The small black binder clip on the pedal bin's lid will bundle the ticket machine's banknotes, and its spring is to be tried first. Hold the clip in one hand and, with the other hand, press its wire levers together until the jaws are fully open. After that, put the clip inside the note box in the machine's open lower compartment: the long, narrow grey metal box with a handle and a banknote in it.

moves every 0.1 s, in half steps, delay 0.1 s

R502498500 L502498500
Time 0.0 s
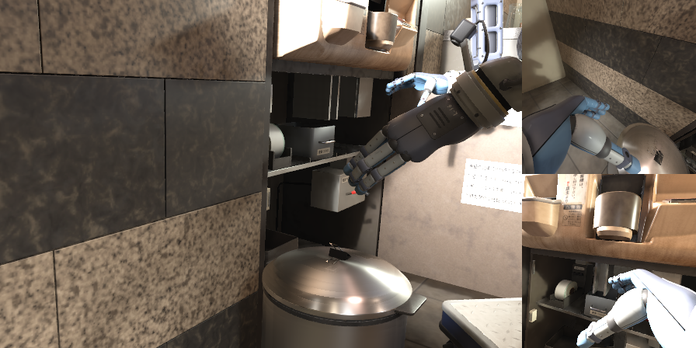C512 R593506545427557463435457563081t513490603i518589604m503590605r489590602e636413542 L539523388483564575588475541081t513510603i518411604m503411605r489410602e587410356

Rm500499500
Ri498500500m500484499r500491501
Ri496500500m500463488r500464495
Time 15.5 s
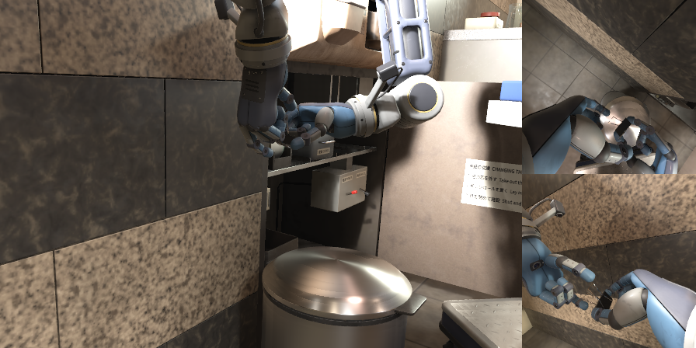C512 R509521412439545435422484561013t513522604i514557605m505538552r491536547e558429451 L506515405548548574540413530040t512495604i512421604m505463560r491466554e570439363

L502492500t500497500i500508501
L490480482
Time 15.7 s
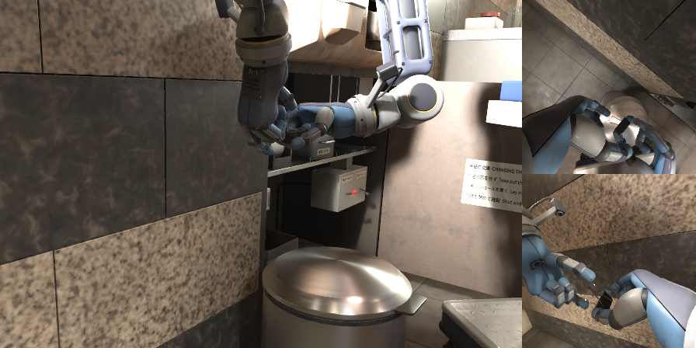C512 R509521412439545435422484561013t513522604i514557605m505538552r491536547e558429451 L506515406548548574540413530034t513492604i512428605m505463562r491466555e570439363

L477464462
L474446457
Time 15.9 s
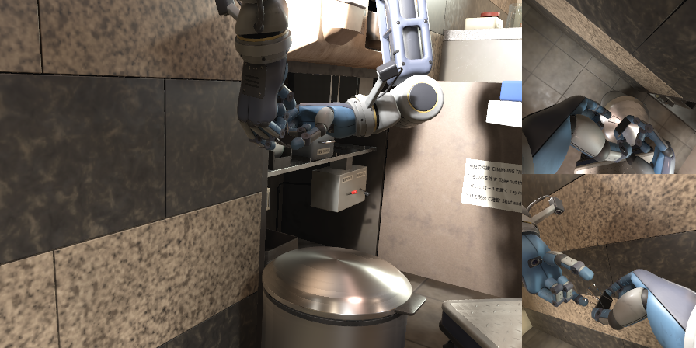C512 R509521412439545435422484561013t513522604i514557605m505538552r491536547e558429451 L504512403548548574540414530032t512491604i512430605m505463562r491466555e570440363

R501498504 L477430462
R506498527507506503500 L486422475
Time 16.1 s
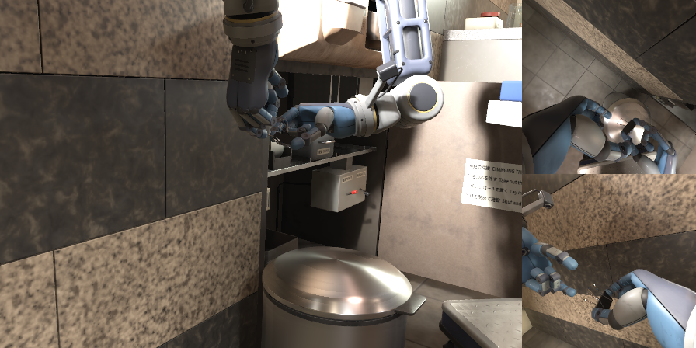C512 R509521412439545435422484561013t513522604i514557605m505538552r491536547e558429451 L501506398548548574540413530031t512491604i512430605m505463562r491466555e570439364

R511496555515514505500 L492426485e501486504
R513496575524518507500 L496438491
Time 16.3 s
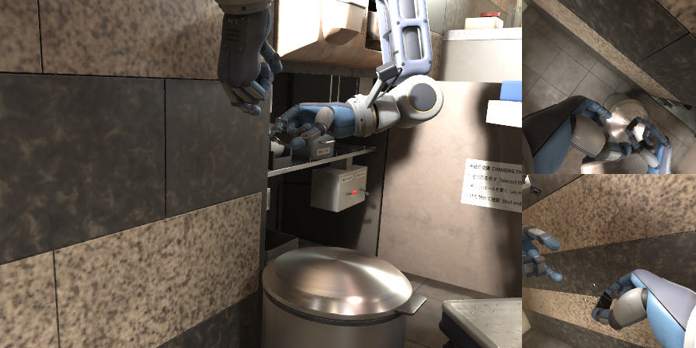C512 R510521416437547438424481563013t513522604i514557605m505538552r491536547e558429452 L500498396548548574541414530031t512491604i512430605m505463562r491466555e570437365

R512498586526522506500 L496450493
R515498591528524506500 L500470498
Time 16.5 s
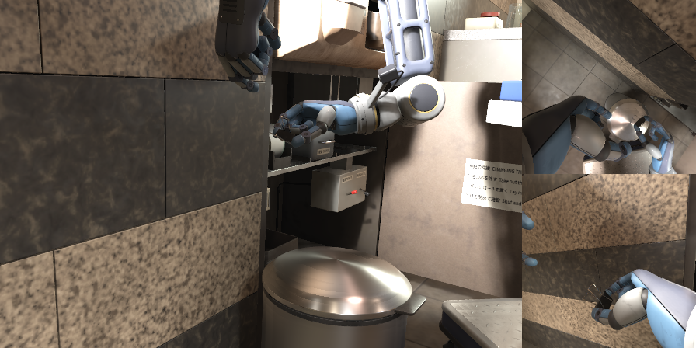C512 R511521424432551448430473566013t513522604i514557605m505538552r491536547e558428453 L499492395548548574540414530031t512491604i512430605m505463562r491466555e570436365

R515496593530522503500 L502488500
R515496593531522503500
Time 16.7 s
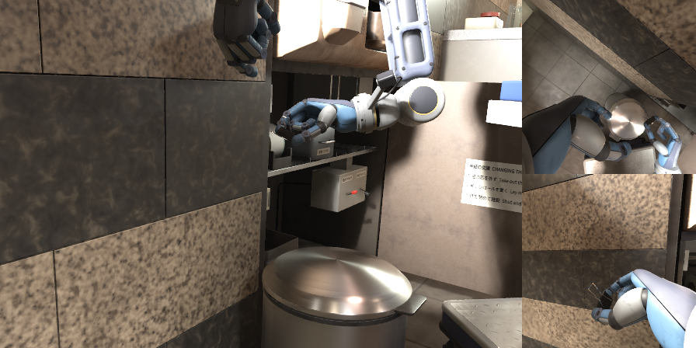C512 R512521435427554459436465568013t513522604i514557605m505538552r491536547e558428454 L499490395548548574540414530031t512491604i512430605m505463562r491466555e570435365

R517496592529522501500
R519498592529522500500
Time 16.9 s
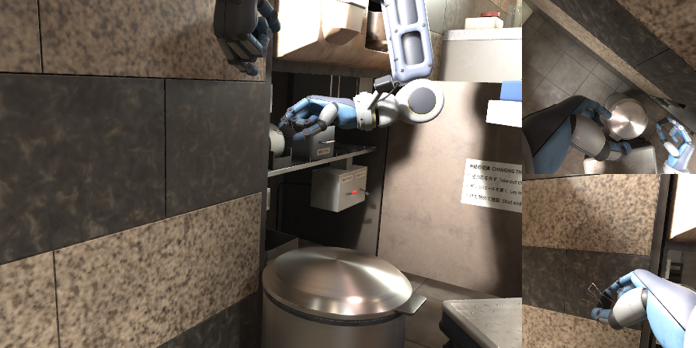C512 R514521445424558471442457569013t513522604i514557605m505538552r491536547e558428455 L499490395548548574540413530031t512491604i512430605m505463562r491466555e570435365

R519498592530522497500
R521498590532522495500
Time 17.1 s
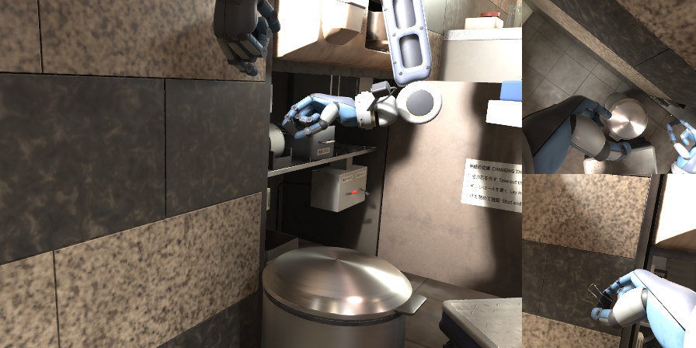C512 R516521455422561484447450568013t513522604i514557605m505538552r491536547e558428456 L499490395548548574540413530031t512491604i512430605m505463562r491466555e570435365

R523498589532522495500
R524498587529520493500
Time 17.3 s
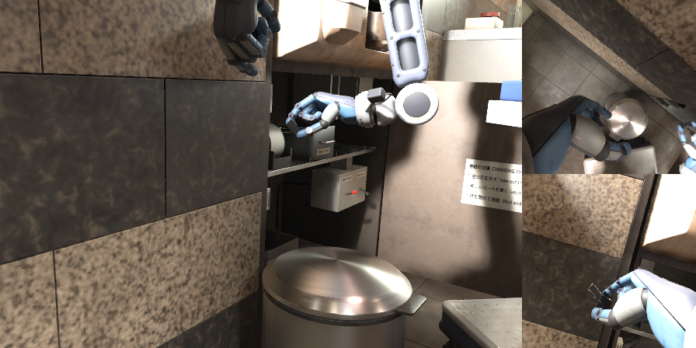C512 R518521465423563497451443566013t513522604i514557605m505538552r491536547e557428457 L499490395548548574540413530031t512491604i512430605m505463562r491466555e570435365

R528498584529520491500
R529496582530520489500
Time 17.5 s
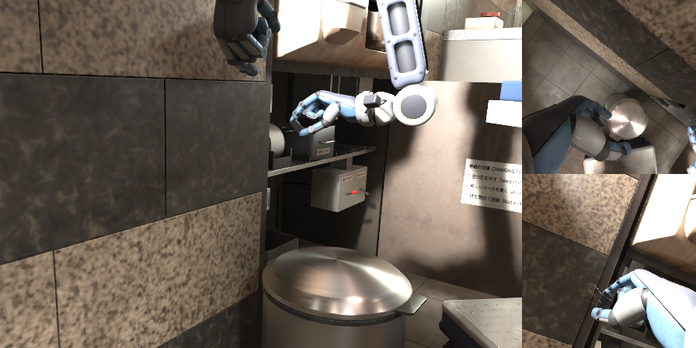C512 R521521475425565510454437563013t513522604i514557605m505538552r491536547e557428459 L499490395548548574540413530031t512491604i512430605m505463562r491466555e570435365

R529498580530520489500
R530498577530518487500
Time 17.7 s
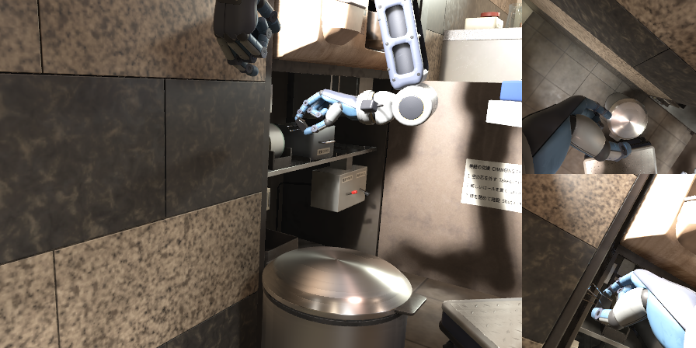C512 R524521486430567526456431558013t513522604i514557605m505538552r491536547e557429460 L499490395548548574540413530031t512491604i512430605m505463562r491466555e570435365

R534498574529518485500
R535498570527518483500
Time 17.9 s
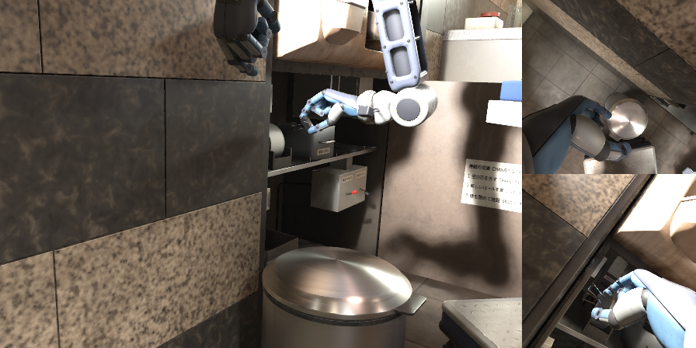C512 R527520492434567534456428554013t513522604i514557605m505538552r491536547e557430461 L499490395548548574540413530031t512491604i512430605m505463562r491466555e570435365

R534500568527518482500t503518494
R534500566526518480500
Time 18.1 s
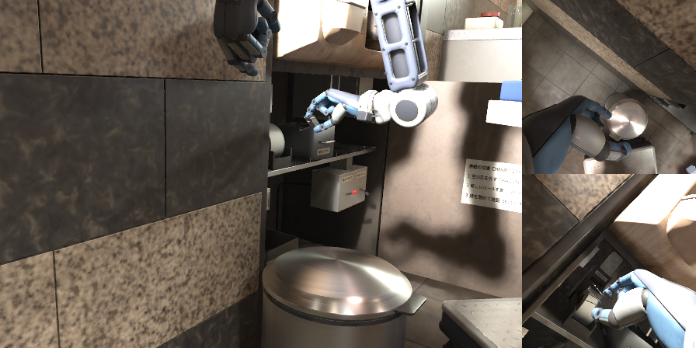C512 R531520500441567545454426550013t513522604i514557605m505538552r491536547e556430462 L499490395548548574540413530031t512491604i512430605m505463562r491466555e570435365

R535498564524518478500
R536498559521518477500
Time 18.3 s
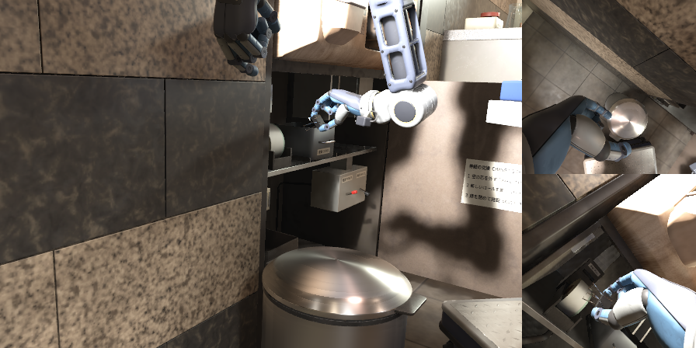C512 R535521507449567555452425546013t514522604i514557605m505538552r491536547e556431463 L499490395548548574540413530031t512491604i512430605m505463562r491466555e570435365

R536498559521518475500
R538498557520516473500
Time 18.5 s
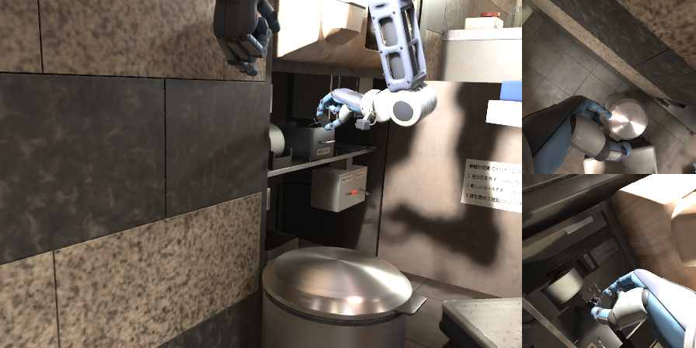C512 R539521514459566563448426543013t515522604i514557605m505538552r491536547e556431464 L499490395548548574540413530031t512491604i512430605m505463562r491466555e570435365

R537498555518516473500
R537500553516516472500e502498516
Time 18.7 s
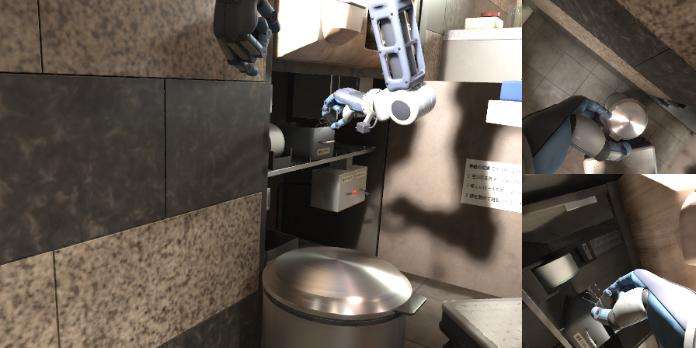C512 R543521520470565570443429541013t515522604i514557605m505538552r491536547e556431465 L499490395548548574540413530031t512491604i512430605m505463562r491466555e570435365

R535500552514516470500e503492520
R534498548510516471500
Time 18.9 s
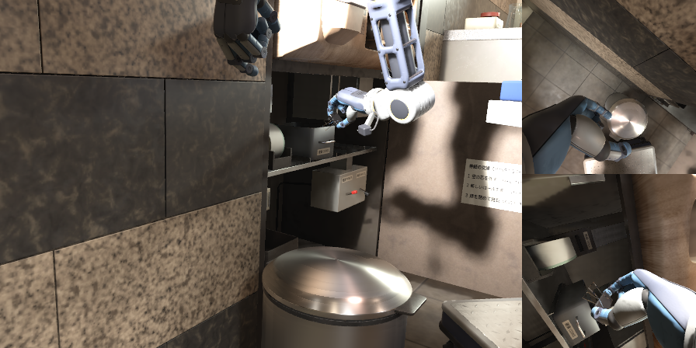C512 R547521526481563575438433541013t515522604i514557605m505538552r491536547e556430467 L499490395548548574540413530031t512491604i512430605m505463562r491466555e570435365

R530498540507514476500
R524498533506512480500
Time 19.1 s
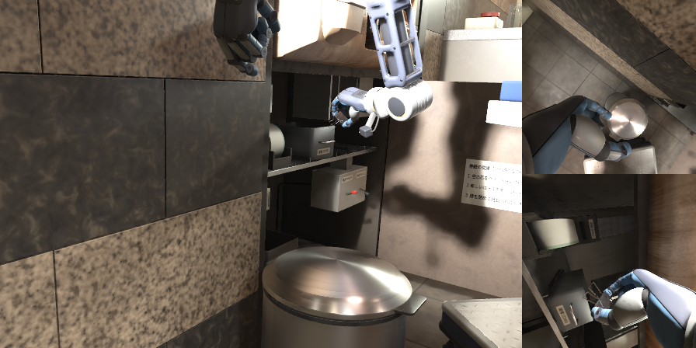C512 R551521531492562578434438542013t515522604i514557605m505538552r491536547e557429469 L499490395548548574540414530031t512491604i512430605m505463562r491466555e570435365

R518498527504508483500
R510498516504504489500
